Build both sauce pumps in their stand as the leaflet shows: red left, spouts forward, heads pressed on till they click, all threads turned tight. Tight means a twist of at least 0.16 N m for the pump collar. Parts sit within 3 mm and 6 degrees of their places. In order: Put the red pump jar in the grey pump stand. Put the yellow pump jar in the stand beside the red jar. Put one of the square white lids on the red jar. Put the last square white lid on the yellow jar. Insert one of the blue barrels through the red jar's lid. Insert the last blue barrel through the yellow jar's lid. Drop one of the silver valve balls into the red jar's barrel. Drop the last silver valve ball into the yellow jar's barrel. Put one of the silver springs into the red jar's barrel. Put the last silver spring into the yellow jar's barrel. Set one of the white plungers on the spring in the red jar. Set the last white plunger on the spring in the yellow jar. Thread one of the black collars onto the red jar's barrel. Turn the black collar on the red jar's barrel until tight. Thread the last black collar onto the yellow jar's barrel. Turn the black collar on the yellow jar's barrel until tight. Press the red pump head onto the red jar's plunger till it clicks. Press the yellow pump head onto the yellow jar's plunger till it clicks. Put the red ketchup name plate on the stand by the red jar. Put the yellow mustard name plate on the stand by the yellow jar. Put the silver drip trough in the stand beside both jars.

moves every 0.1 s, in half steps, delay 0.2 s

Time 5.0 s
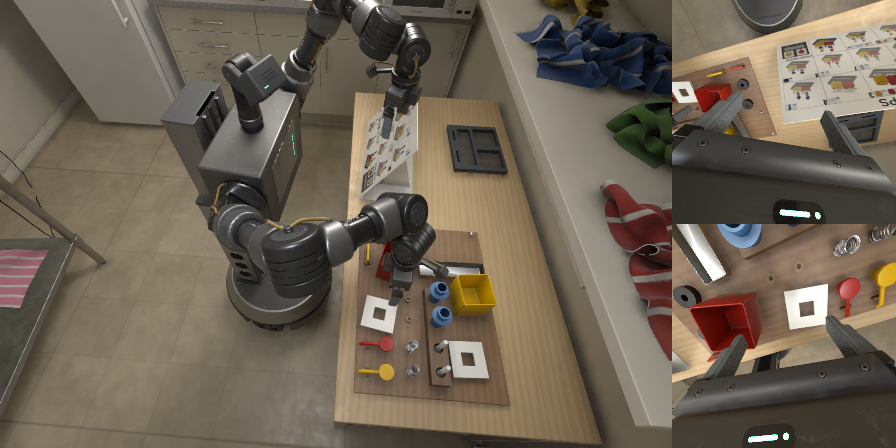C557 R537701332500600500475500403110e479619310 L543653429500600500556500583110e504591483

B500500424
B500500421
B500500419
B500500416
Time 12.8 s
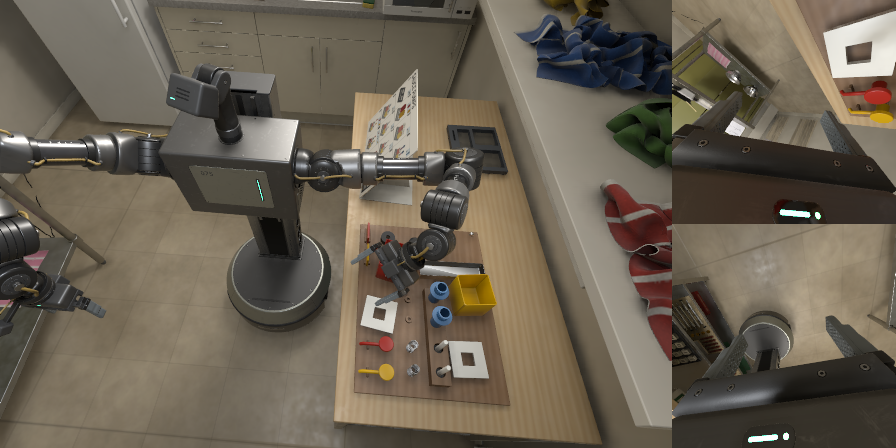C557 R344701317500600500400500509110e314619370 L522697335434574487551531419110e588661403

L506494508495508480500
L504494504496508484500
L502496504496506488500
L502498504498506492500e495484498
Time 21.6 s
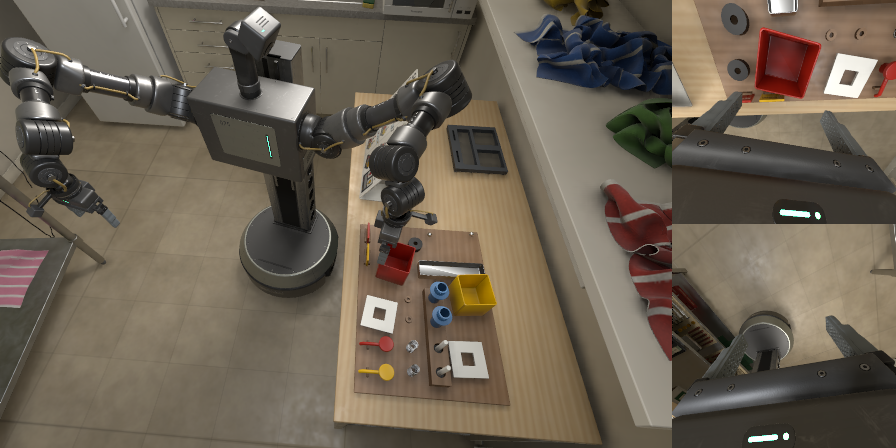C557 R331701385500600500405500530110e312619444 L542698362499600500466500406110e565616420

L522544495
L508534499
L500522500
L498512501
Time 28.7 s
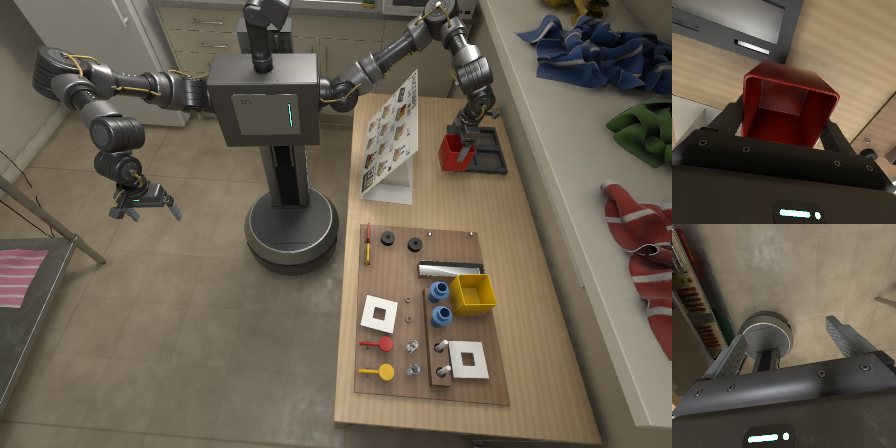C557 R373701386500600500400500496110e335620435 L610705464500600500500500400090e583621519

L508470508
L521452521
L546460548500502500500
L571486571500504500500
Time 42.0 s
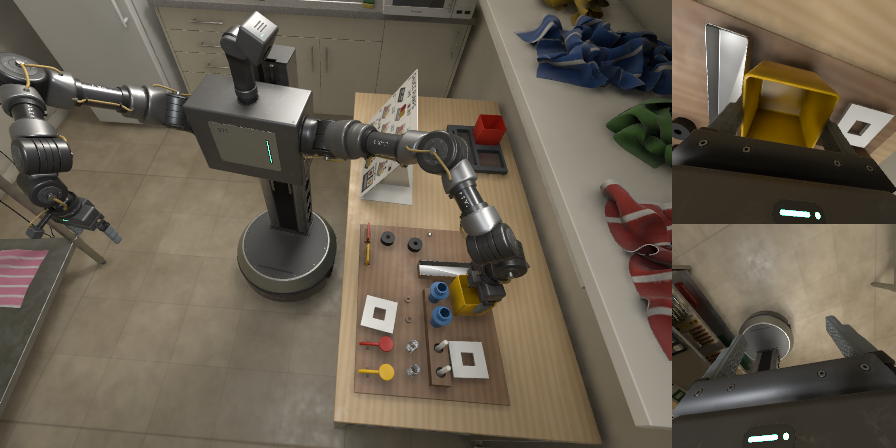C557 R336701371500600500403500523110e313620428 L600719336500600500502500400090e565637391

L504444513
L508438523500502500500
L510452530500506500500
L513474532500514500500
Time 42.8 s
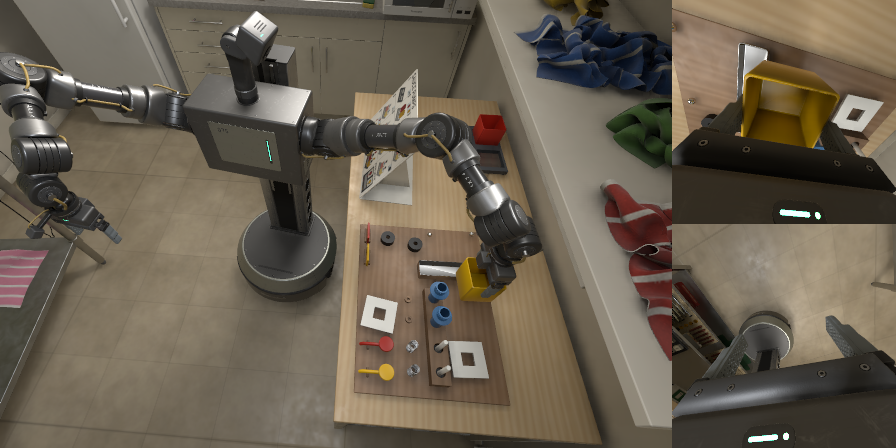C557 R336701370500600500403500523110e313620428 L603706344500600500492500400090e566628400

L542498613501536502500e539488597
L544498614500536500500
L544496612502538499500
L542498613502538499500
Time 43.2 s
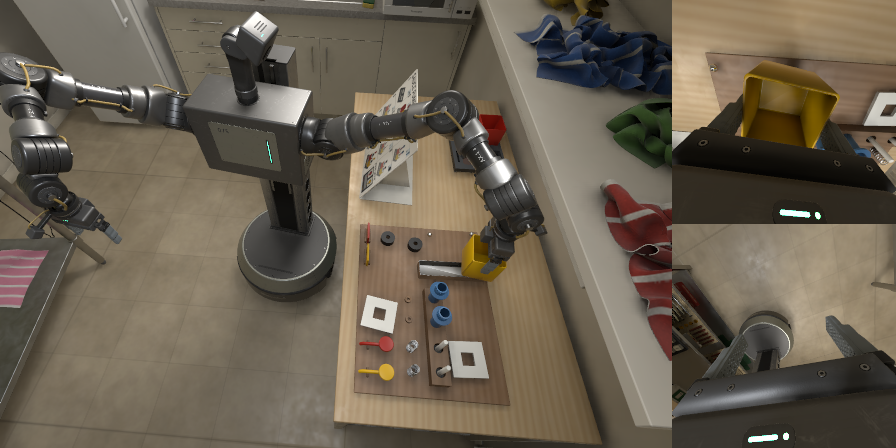C557 R336701371500600500403500523110e313620428 L611706364500600500470499405090e574626418

L542496613502536499500
L542496613500536500500
L544496612500536500500
L544498614502538499500
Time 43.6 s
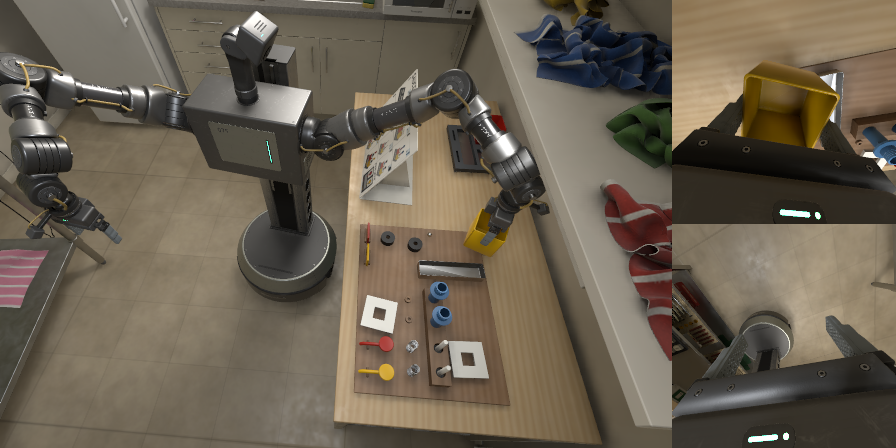C557 R336701371500600500403500523110e313620428 L619706385500600500447500415090e576623434

L544496614502538499500
L543496610500536500500
L544496612500536500500
L544496612500536500500
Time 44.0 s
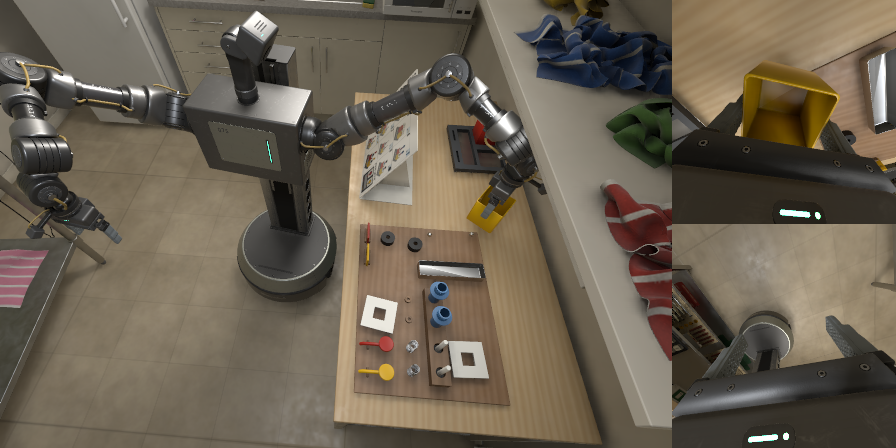C557 R336701371500600500403500523110e313620428 L627705405500600500429500429090e575621443

L542496613502538499500
L541496611501538497500
L543498610499536498500
L543498610500536500500
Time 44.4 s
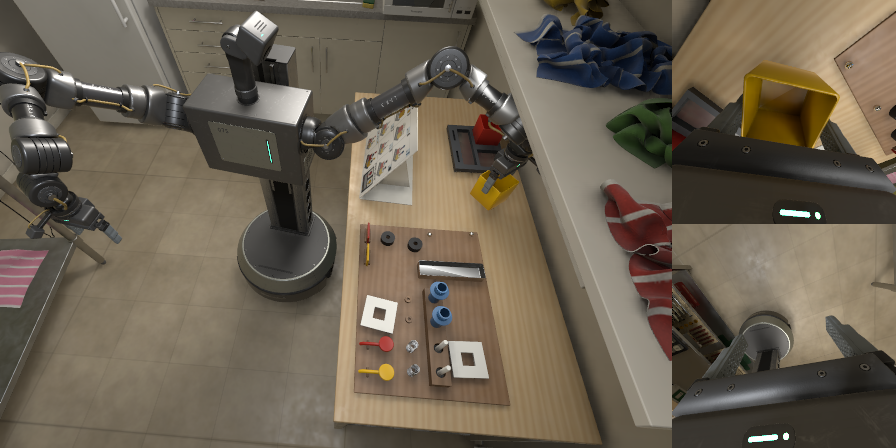C557 R336701371500600500403500523110e313620428 L636705429499600500412499452090e574620452

L544498612502536499500
L544498612502538499500
L544498612500538500500
L541496611500536500500
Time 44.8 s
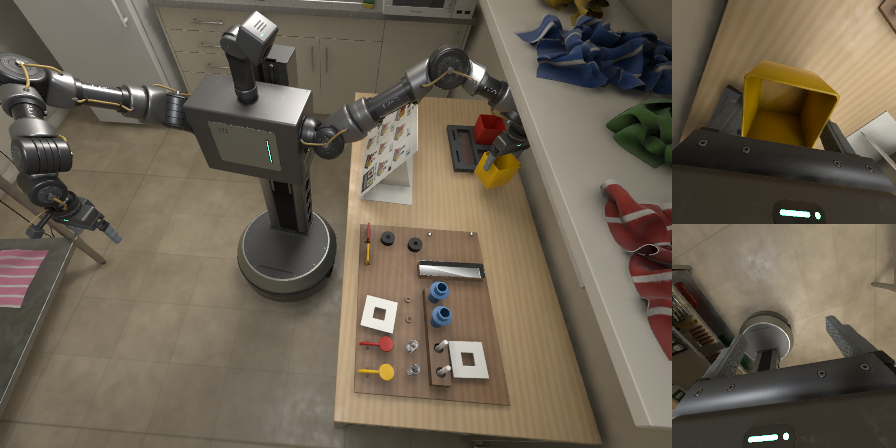C557 R336701371500600500403500523110e313620428 L643705448499600500404499471090e576622455

L537498599501532497500
L532498582501528497500
L522500554502522499500
L513502532502516499500
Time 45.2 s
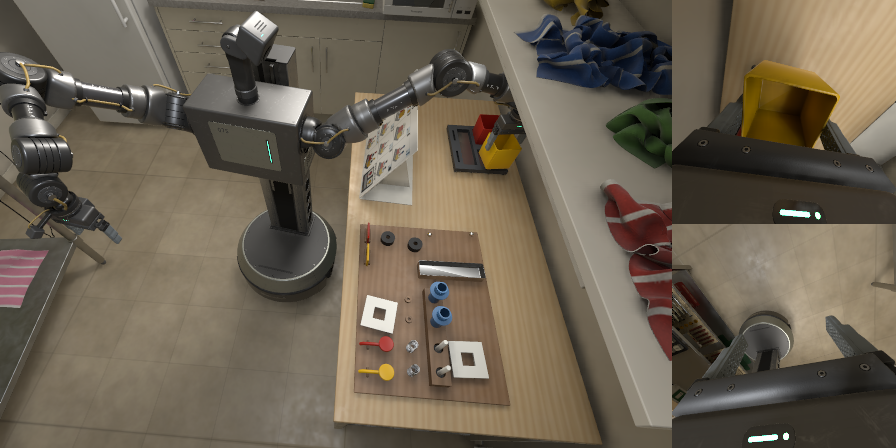C557 R336701371500600500403500523110e313620428 L651704469499600500400499495090e579629459

L507518521
L508532523
L506538517
L505532509
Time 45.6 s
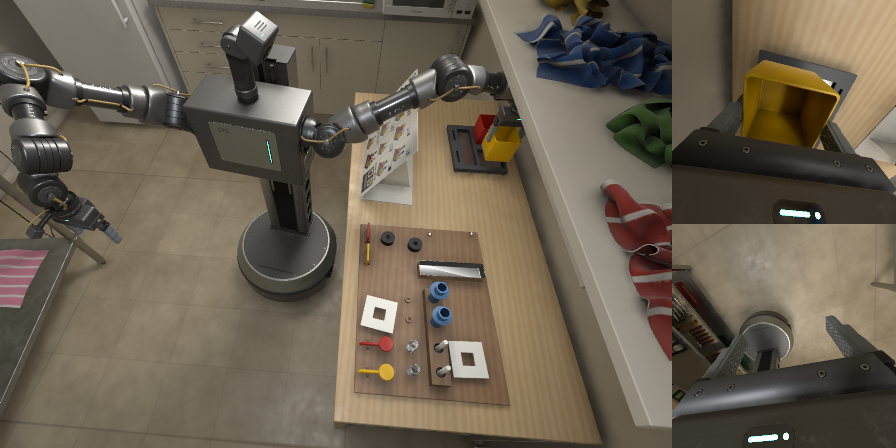C557 R336701370500600500403500523110e313620428 L655707477500600501400500507090e582636462

L500522500
L498510501500500500500
L498504501
hold
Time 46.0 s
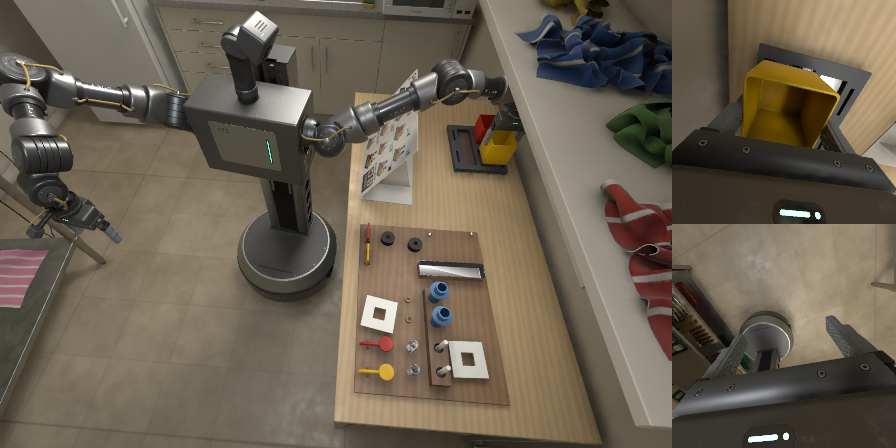C557 R337701371500600500403500523110e313620428 L656712479500600501400500507090e583638463

L500502500
hold
hold
hold
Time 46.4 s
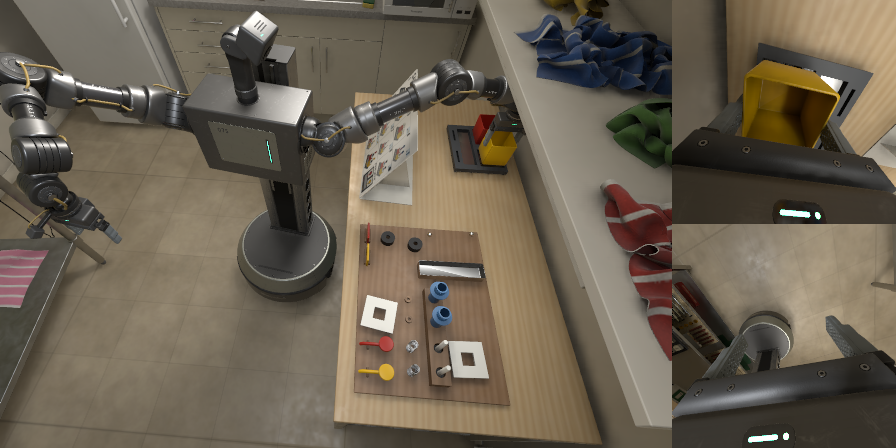C557 R336701371500600500403500523110e313620428 L656713479500600501400500507090e584639463

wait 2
L500500500
L500504500
L498508501
L498510501
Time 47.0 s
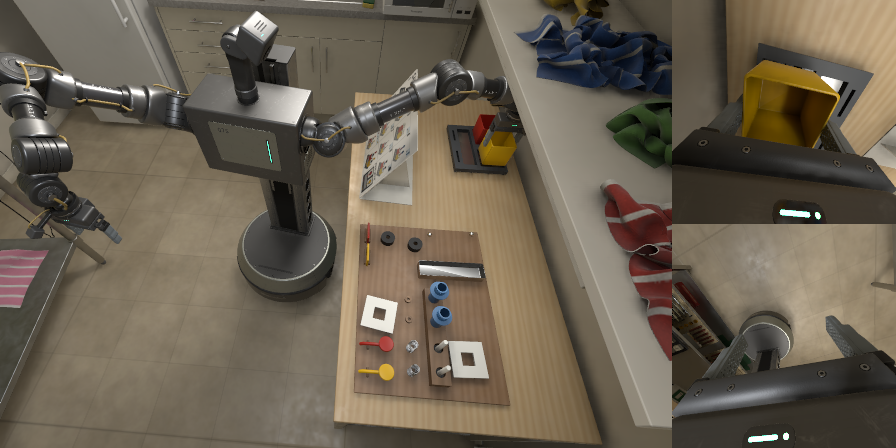C557 R336701371500600500403500523110e313620428 L656713479500600501400500507090e584639463

L498510501
L500510500
L500512500
L500510500
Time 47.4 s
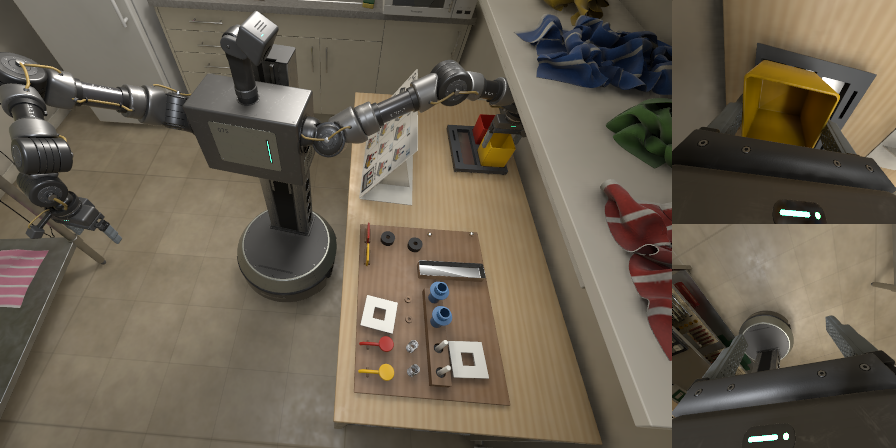C557 R336701371500600500403500523110e313620428 L656715479500600500400500507090e584639464

L500510500
L500510500
L497510499
L498510501
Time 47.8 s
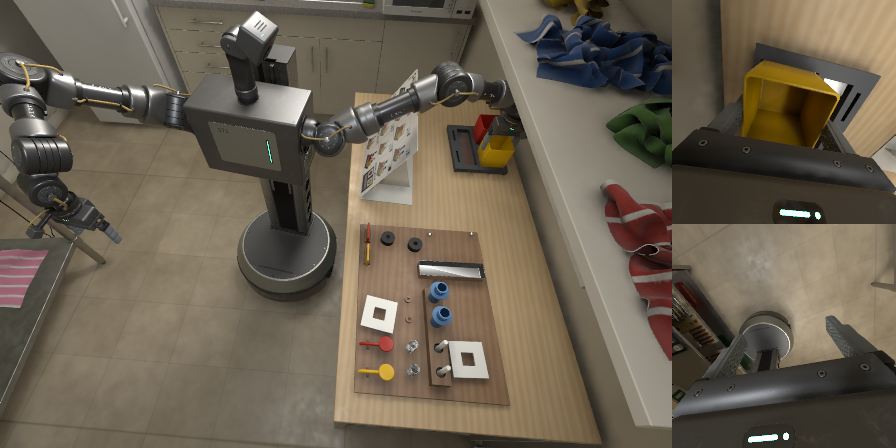C557 R336701371500600500403500523110e313620428 L656718479500600501400500507090e584640464

L500506500
L500504500
L500498500
hold
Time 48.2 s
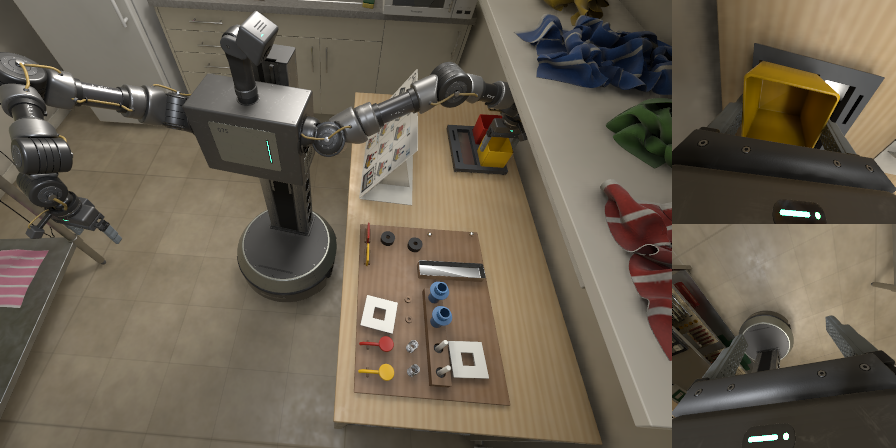C557 R336701371500600500403500523110e313620428 L656720479500600500400500507090e584641464

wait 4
L500500500500500500510
hold
hold
hold
L498498501
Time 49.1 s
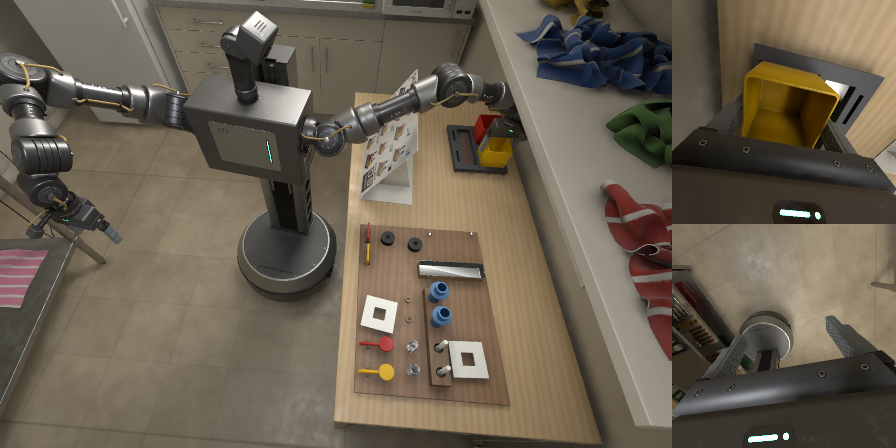C557 R336701371500600500403500523110e313620428 L656720479500600500400500507099e584641464

L498490501
L500478500
L500458500
L499442498
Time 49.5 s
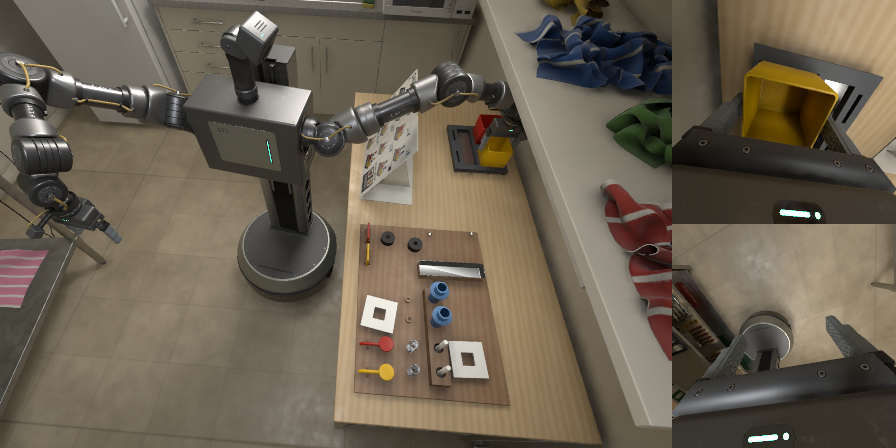C557 R336701371500600500403500523110e313620428 L655719479500600501400499507100e584641464

L494432494
L487436485500500500510
L480454479500492500500
L475474470498480501500
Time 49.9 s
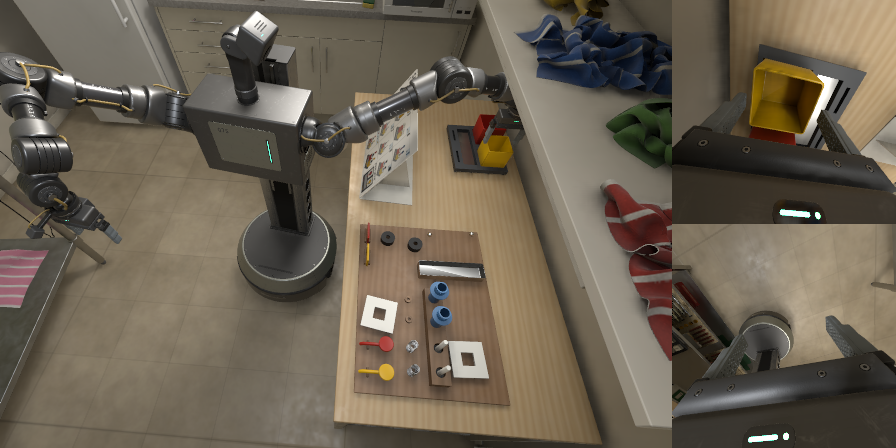C557 R336701371500600500403500523110e313620428 L655706478500600501400500507100e582634462

L459494446498464501500
L441500423500454500500
L424502405500448500500
L418500399500446500500
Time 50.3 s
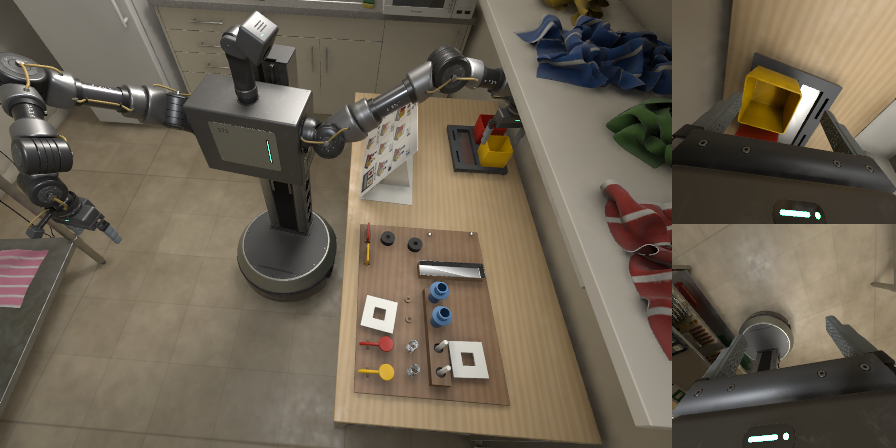C557 R337701371500600500403500523110e313620428 L647704468500600500401500487110e576624461

L417502397498444501500
L419504396498444501500e472474522
L419506396498442501500
L419506396498442501500
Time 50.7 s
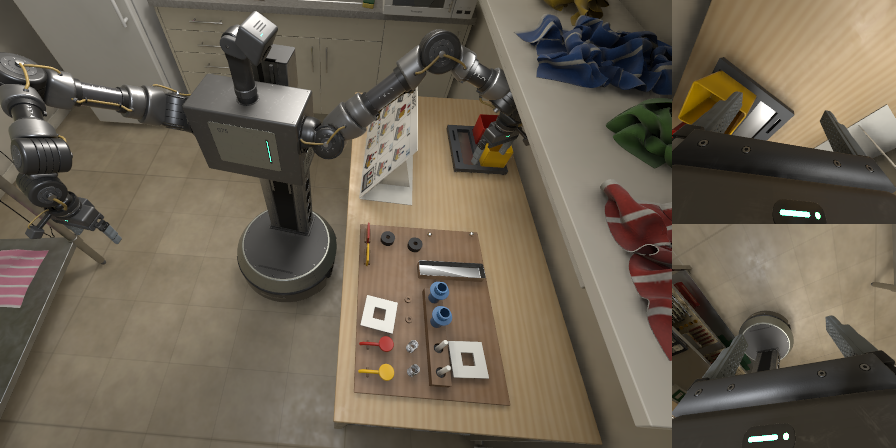C557 R336701371500600500403500523110e313620428 L633704451500600500410501456110e569616463

L419504396499444503500
L419502396499444503500
L418504394499442503500
L419506396500442500500
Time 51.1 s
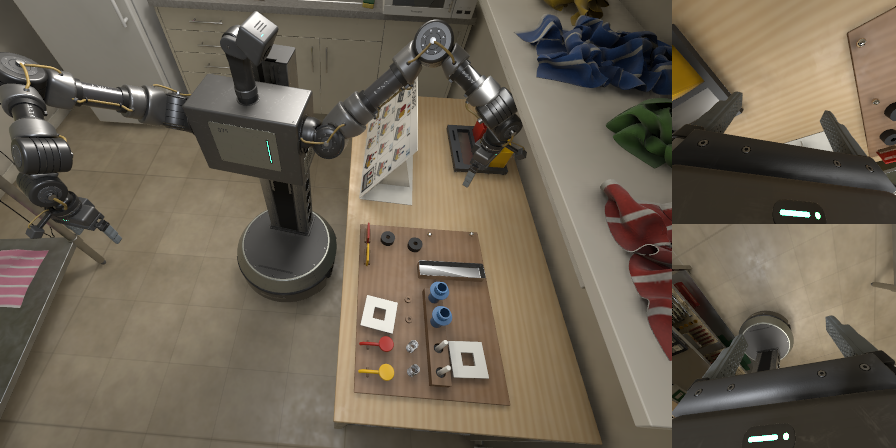C557 R336701371500600500403500523110e313620428 L618705431500600500433500426110e566613466

L419506396500442500500e530526482
L420504398498444501500e533530472
L418504394499444503500e532526458
L419504396499444503500
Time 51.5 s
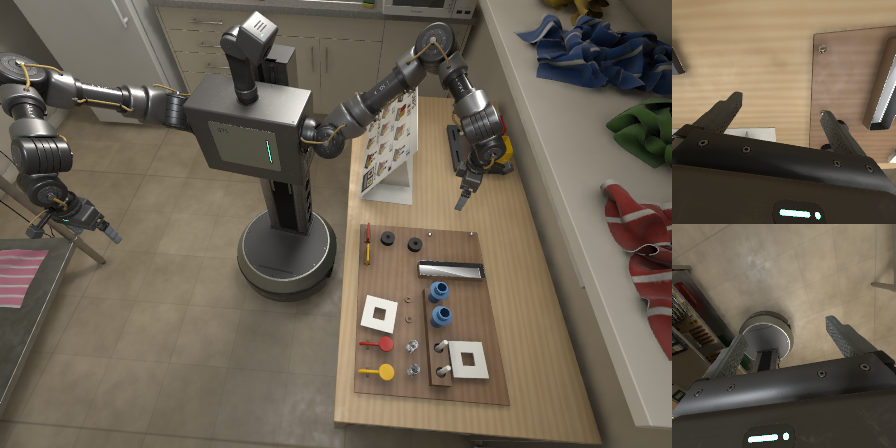C557 R336701371500600500403500523110e313620428 L602705411501600501466501406110e568615463

L416504395501442502500
L416504395500442500500
L417504397498442501500e504504412
L420504398498444501500e495500409
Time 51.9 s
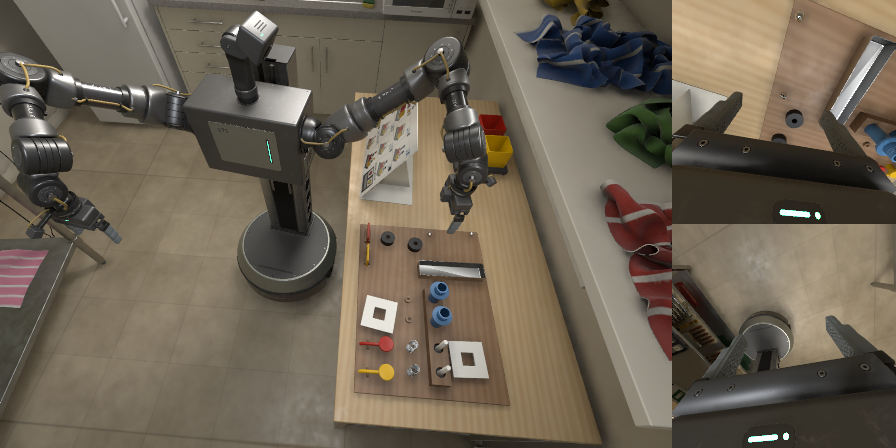C557 R336701371500600500403500523110e313619428 L586706391500600501503501400110e573619452

L427504406499446503500e491500410
L434504415499450503500
L448504433498460501500
L463502451498470501500
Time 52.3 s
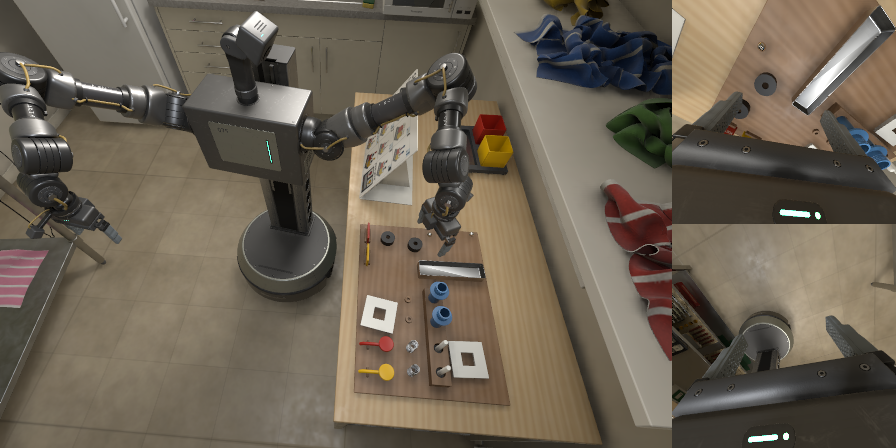C557 R336701371500600500403500523110e313620428 L571707372500600501539500408110e573619434

L470500460498476501500
L466500456498476501500
L452504438500470500500
L438506422500462500500
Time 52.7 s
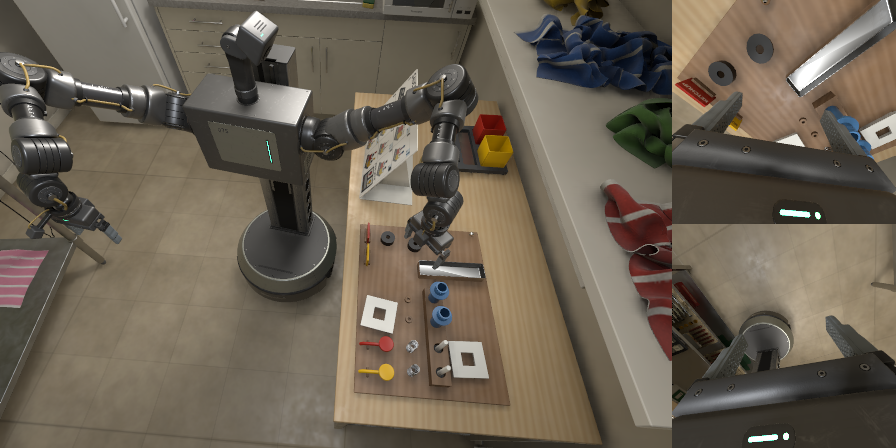C557 R336701371500600500403500523110e313619428 L564707362500600500557500418110e571620423

L435508418501460502500e465508415
L439512423498460501500
L442518427498460501500
L441526423498456501500
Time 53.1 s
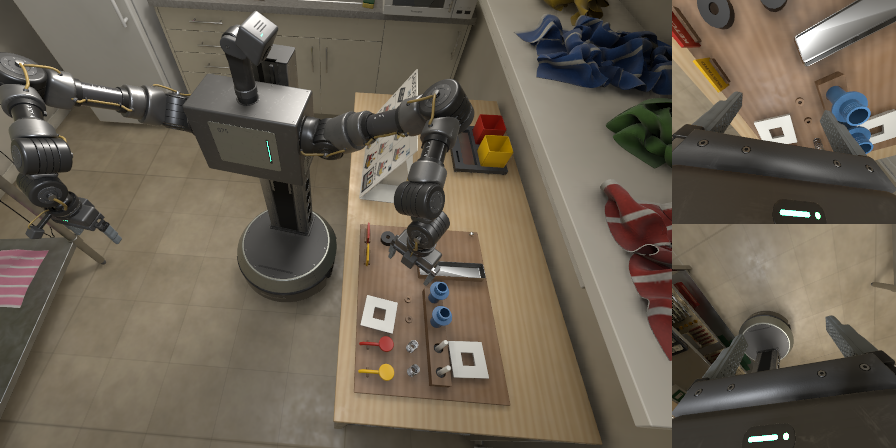C557 R336701370500600500403500523110e313619428 L552708348500600501575500434110e565620409

L438532422500456500500
L441536423498458501500
L453530440498466501500
L470524460498474501500
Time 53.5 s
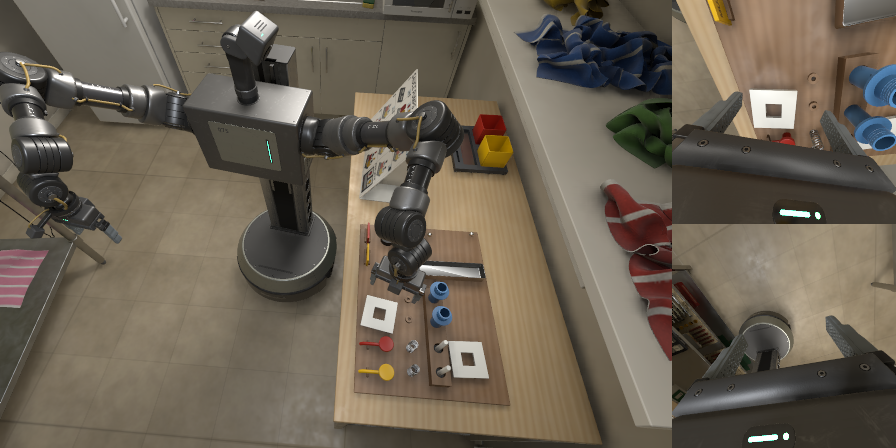C557 R336701371500600500403500523110e313619428 L541714333501600501591500459110e556622393

L482528477498484501500
L489536485
L492530490
hold
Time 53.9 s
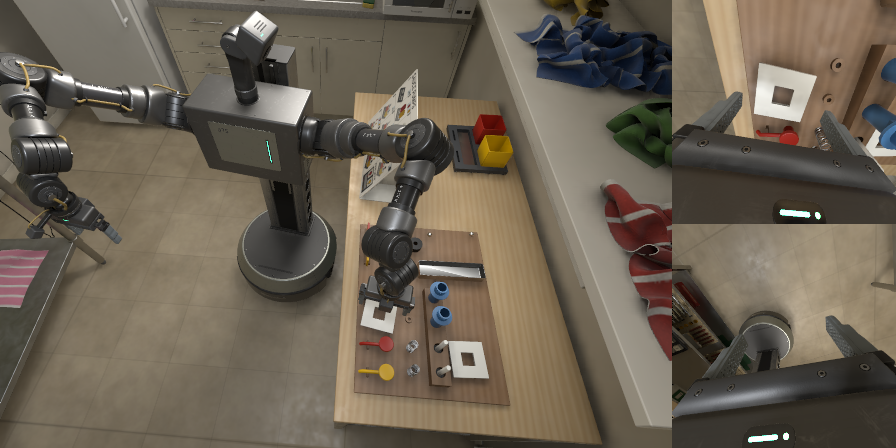C557 R336701371500600500403500523110e313620428 L535721326500600500597500474110e550627383

hold
L501498502
hold
hold
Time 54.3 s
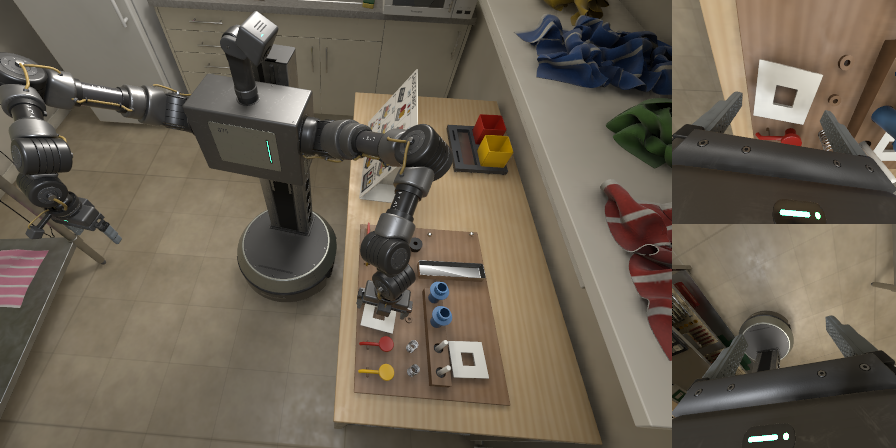C557 R336701371500600500403500523110e313620428 L534722325500600500597500474110e550628382

L500512500
L500522500
L500524500
L500516500
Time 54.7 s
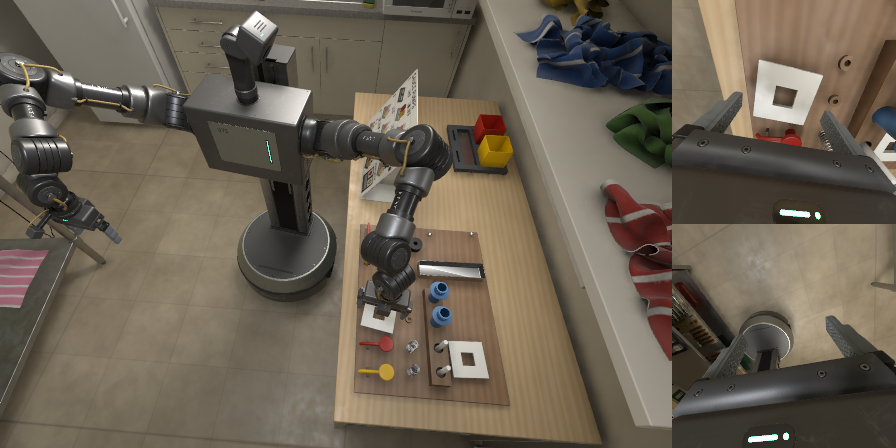C557 R336701371500600500403500523110e313620428 L534724325500600500596500474110e550629381

hold
hold
hold
L501510502
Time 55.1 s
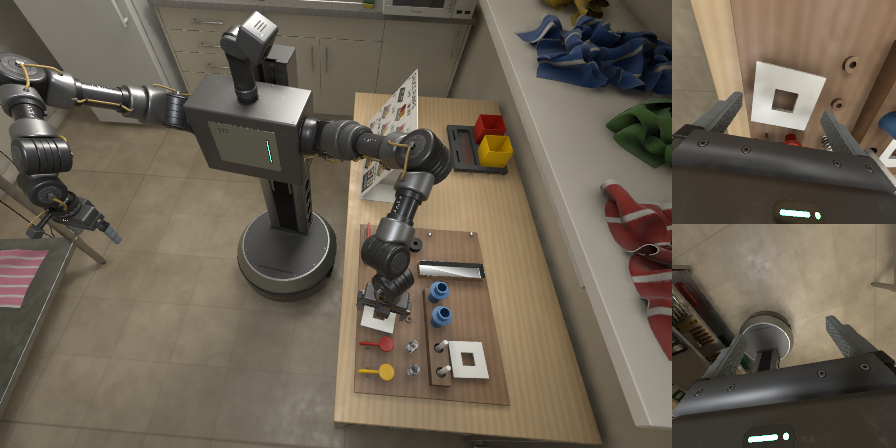C557 R336701371500600500403500523110e313620428 L534727325500600500596500474110e551630381

L501520504
L501528504
L501524502
L500518500
L500510500
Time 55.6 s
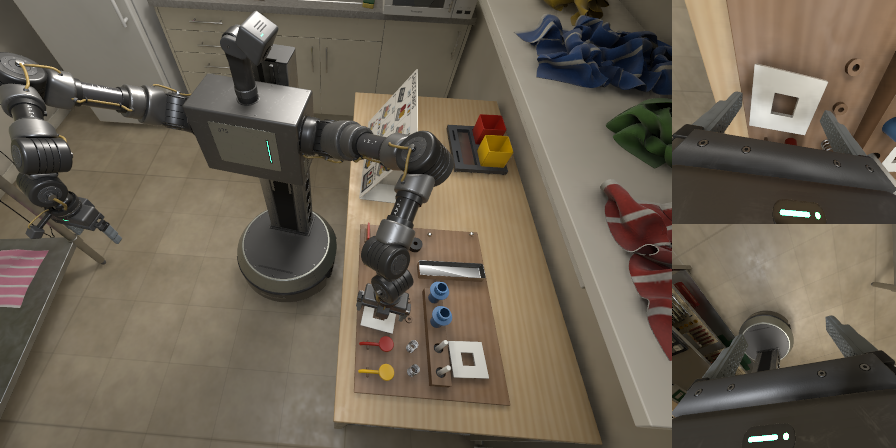C557 R336701371500600500403500523110e313620428 L534730325500600500596500474110e551632380

L500504500
hold
hold
L500500500500500500473
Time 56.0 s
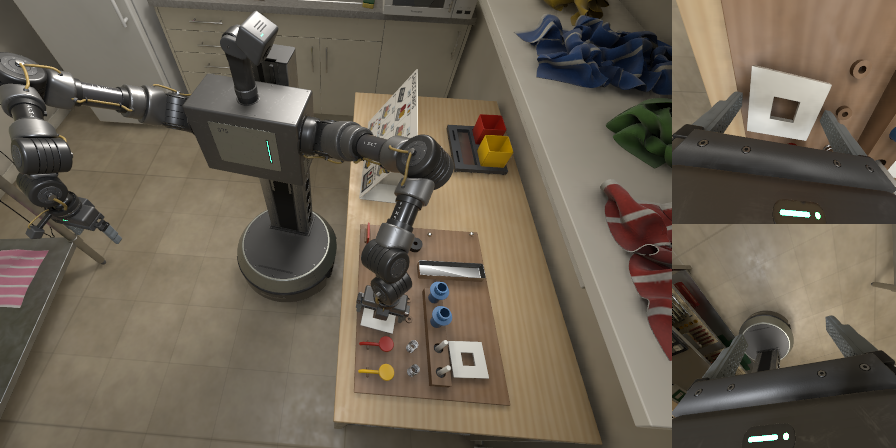C557 R336701371500600500403500523110e313620428 L535732325500600500596500474110e551633379

hold
hold
hold
hold
hold
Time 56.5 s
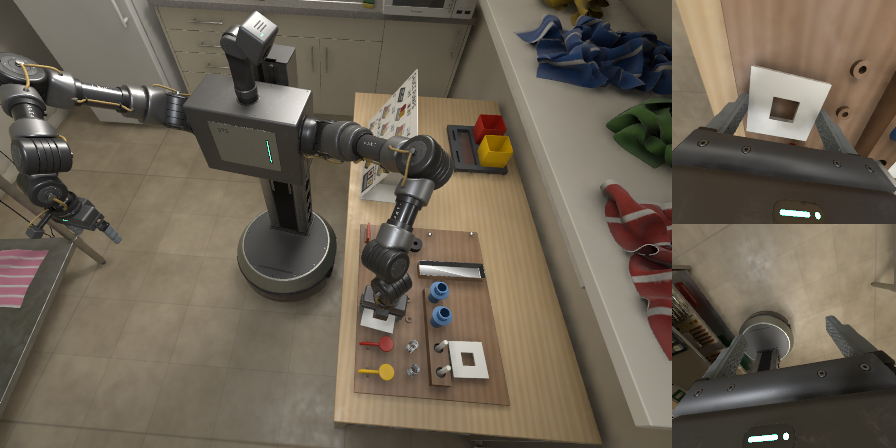C557 R336701371500600500403500523110e313620428 L535732325500600500596500474091e551633379

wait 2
L500482500
L500462500
L500430500
L499410503
L498402501
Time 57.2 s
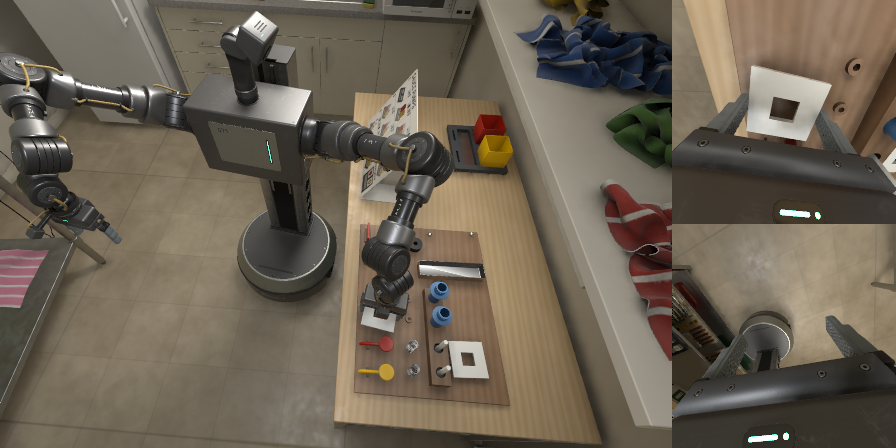C557 R336701370500600500403500523110e313620428 L535726325500600500597500474091e551630381

L500414500
L500438500
L500462500
L500482500
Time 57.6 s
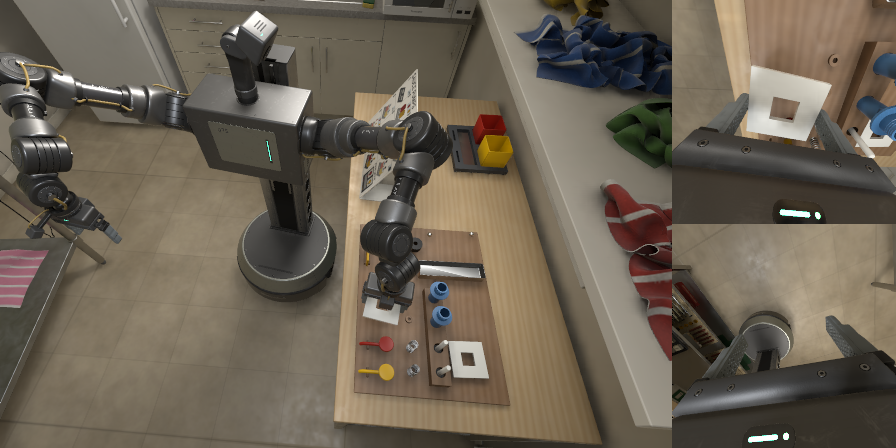C557 R336701371500600500403500523110e313620428 L534710325500600500596500474091e548622386

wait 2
L500500500
hold
B498500504
B491500516
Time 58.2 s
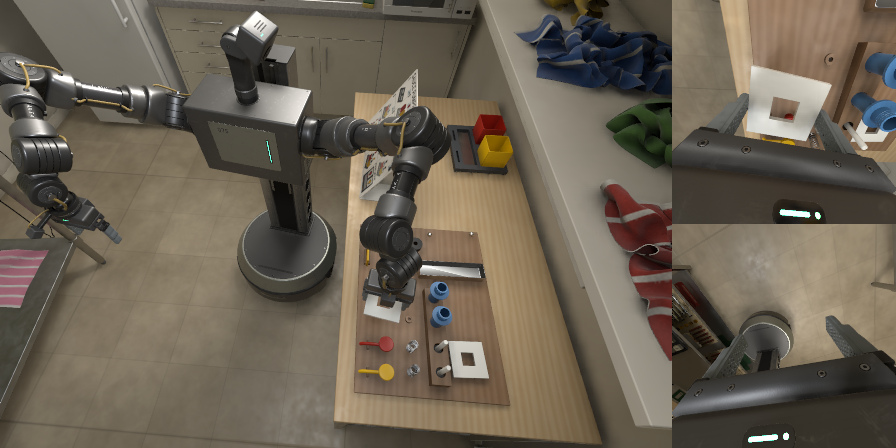C557 R336701371500600500403500523110e313620428 L534707325500600500597500474091e547621386

B482499533
R507496504 L508498506 B473499546
B467499553
L504498507 B463499560
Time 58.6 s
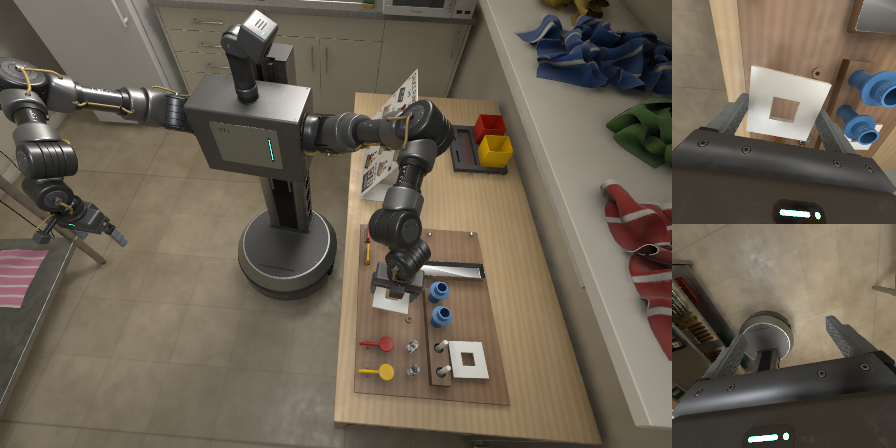C557 R343702367501600501402500517110e317620424 L543708334501600500598499480091e553621396

L499496504 B463498564
R498500498 B464499563
B470499553
R500500500 B477500540
